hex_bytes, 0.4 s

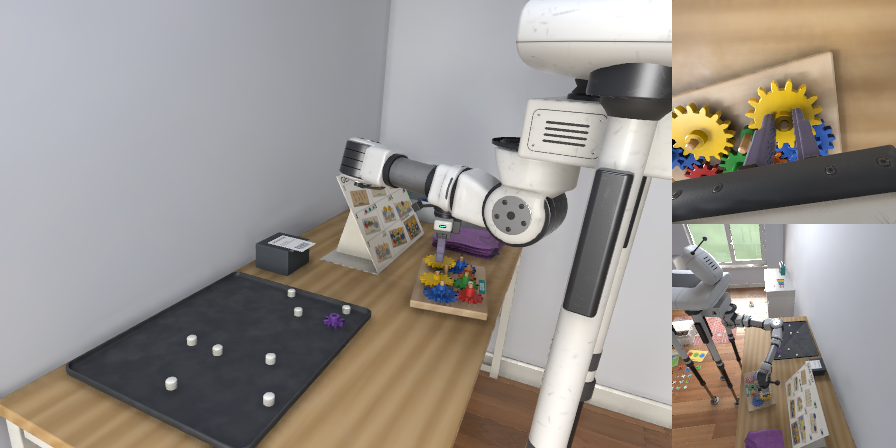R 324 492 1227, 1 100 0, 31 -1 95, 21. Base. Camera 553, 2 32 95, 100 -5 0

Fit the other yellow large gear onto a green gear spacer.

801801859800800800ACB800800800
